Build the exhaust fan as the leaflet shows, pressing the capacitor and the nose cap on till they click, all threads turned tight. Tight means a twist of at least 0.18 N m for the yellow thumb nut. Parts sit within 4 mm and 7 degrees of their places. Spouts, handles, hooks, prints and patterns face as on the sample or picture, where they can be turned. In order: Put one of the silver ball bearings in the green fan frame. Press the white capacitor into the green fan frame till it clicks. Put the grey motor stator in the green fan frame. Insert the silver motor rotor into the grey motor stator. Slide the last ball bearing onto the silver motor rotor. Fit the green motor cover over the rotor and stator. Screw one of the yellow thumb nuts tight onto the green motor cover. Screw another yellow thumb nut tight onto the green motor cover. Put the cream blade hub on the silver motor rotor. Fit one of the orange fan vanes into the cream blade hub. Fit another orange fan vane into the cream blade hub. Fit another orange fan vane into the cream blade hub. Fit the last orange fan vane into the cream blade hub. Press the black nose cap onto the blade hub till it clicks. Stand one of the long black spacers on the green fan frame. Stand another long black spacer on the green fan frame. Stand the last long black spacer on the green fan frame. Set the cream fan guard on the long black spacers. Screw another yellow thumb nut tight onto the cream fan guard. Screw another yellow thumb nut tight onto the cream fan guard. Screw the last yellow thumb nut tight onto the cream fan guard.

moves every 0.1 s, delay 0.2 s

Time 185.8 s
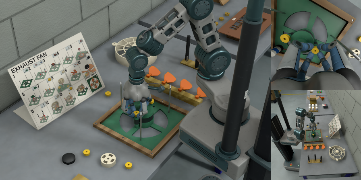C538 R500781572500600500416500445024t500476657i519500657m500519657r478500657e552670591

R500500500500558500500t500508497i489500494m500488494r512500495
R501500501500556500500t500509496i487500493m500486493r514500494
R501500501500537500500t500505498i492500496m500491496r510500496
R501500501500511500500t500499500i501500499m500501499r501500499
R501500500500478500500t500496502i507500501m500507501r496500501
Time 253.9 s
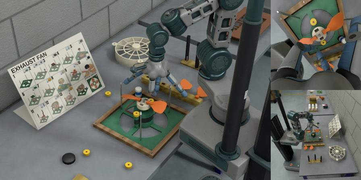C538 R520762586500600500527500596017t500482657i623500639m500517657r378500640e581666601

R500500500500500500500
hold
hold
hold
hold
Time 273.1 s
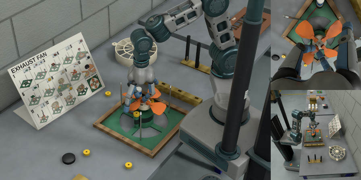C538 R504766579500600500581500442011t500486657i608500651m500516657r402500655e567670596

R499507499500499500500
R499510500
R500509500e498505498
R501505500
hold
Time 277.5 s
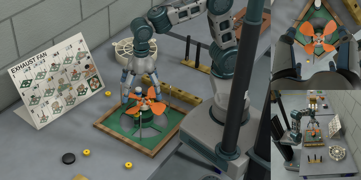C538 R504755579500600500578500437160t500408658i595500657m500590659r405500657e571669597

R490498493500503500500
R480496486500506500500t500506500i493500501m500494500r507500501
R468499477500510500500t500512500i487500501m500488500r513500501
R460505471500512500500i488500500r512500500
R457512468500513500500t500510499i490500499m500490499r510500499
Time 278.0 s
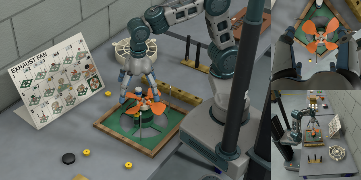C538 R498754575500600500573500432160t500410658i590500658m500590658r410500658e563670595

R458518469500513500500t500511499i490500499m500490499r510500499e455519480
R459522470500513501500t500511500i489500500m500489500r511500500e457522479
R460523470500512501500t500512500i489500500m500489500r512500500
R459524470500512501500t500513500i488500500m500488500r512500500
R458524470500513501500t500512500i489500500m500489500r511500500
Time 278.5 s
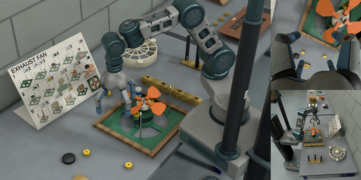C538 R476762559501600500555500417125t500429657i573500658m500573658r427500658e538680584

R459524471500513501500t500512500i489500500m500489500r512500500
R459525471500512501500t500512500i488500500m500488500r512500500
R459526471499512501500t500512500i488500500m500488500r512500500
R460527471499512501500t500512500i488500500m500488500r512500500
R461528472500512501500t500506500i488500500m500488500r512500500
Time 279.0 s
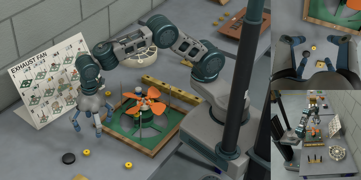C538 R457774545501600501537500407093t500446657i558500658m500558658r443500658e519691574

R463530473500511501500t500505500i489500500m500489500r505500500
R471528479500509501500t500504500i494500500m500494500r506500500e475530479
R480524486500506502500t500502499i497500499m500497499r503500499e484524485
R490514494500503502500t500505499i493500498m500493498r510500498
Rt500501500i499500500m500499500r502500500
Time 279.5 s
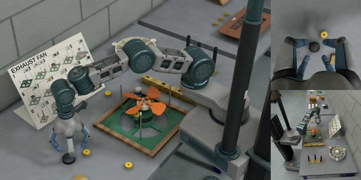C538 R437789531502600500517500401065t500458658i542500658m500542658r456500658e501707560

hold
Rt500498501
hold
hold
R500508500
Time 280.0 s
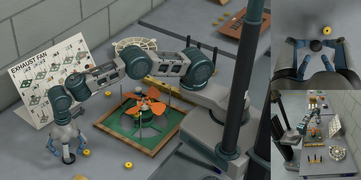C538 R435793529500600500514500401061t500460658i540500658m500540658r460500657e499710558

R500516500
R500518500
R500514500
R500507500
hold
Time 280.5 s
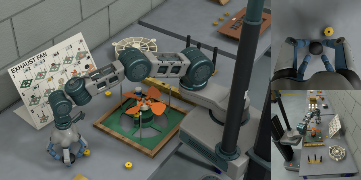C538 R435798529500600500514500401062t500460658i540500658m500540658r460500658e498713558

hold
Rt500507500i494500500m500494500r506500500
Rt500505500i497500500m500497500r503500500
Rt500505498i492500498m500492498r507500498
Rt500505500i495500500m500495500r505500500
Ri495500500
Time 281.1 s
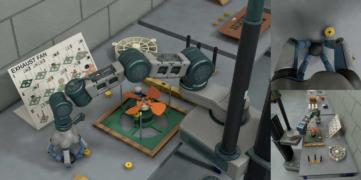C538 R435800529500600500514500401052t500465657i536500657m500536657r464500657e498713557

Rt500500501i500500501m500500501r503500501
Rt500502498i495500498m500494498r505500498
Rt500507496i487500495m500487495r512500495
Rt500512495i482500492m500481492r517500492
Rt500510496m500483493
Rr516500494
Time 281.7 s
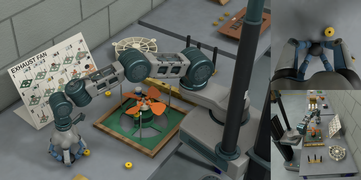C538 R435800529500600500514500401046t500467657i532500657m500533657r468500657e498713557

hold
Ri484500494
R501498501
R505490504
R511480508
R522474516
R531473523
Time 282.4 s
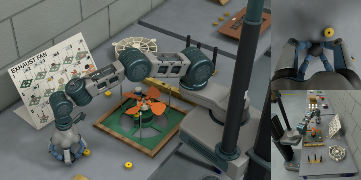C538 R435798530500600500515500401045t500468656i532500657m500532657r468500657e499712558

R536474528
R538475528e536473527
R539477528
R539478528
R538478528
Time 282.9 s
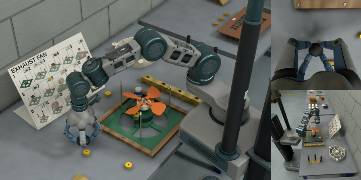C538 R451785541499600500514500401045t500468656i532500657m500532657r468500657e514697570

R538478528
R538477529
R539478529
R539480529
R540483530
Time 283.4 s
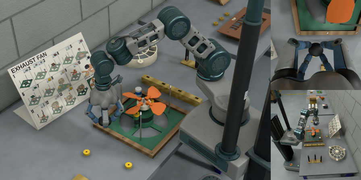C538 R473772558499600500514500401045t500468656i532500657m500532657r468500657e539681585

R541488531
R541491531
R541494530
R540497529
R532502524
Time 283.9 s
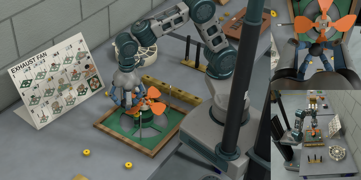C538 R493765572499600500514500401045t500468656i532500657m500532657r468500657e557673593

R523506517
R511506509
hold
hold
hold
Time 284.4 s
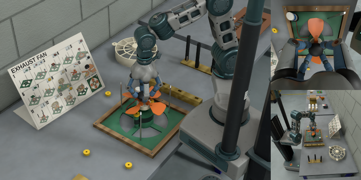C538 R507766583499600500515500401045t500468656i532500657m500532657r468500657e571670598

hold
R500502500t500512496i479500491m500478491r521500491
R500505499t500522491i465500481m500465481r535500481
R500507499t500528486i457500473m500457473r543500473
R500508499i457500472m500457472r543500472
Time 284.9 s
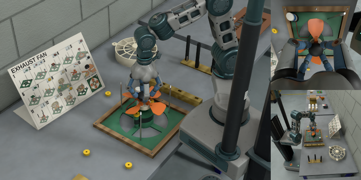C538 R507767583500600500514500401044t500468656i532500657m500532657r468500656e570670598

R500509500i457500472
R500510500
R500509500
R501511500
R500512500t500528485r542500473
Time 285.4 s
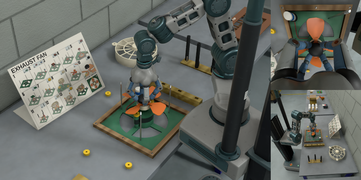C538 R507770583500600500514500401043t500469656i531500656m500531656r469500656e569670597

hold
hold
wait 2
R501507501
R501504501
R500501500
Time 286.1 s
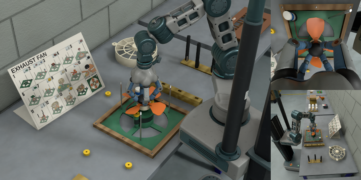C538 R507771583499600500514500401043t500469655i531500656m500531656r469500656e568671597

R500498500
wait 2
Rt500522490i466500482m500466482r534500482
Rt500508497i488500495m500488495r512500495
Rt500499500i501500500m500501500r499500500
Rt500497500i503500500m500503500r497500500
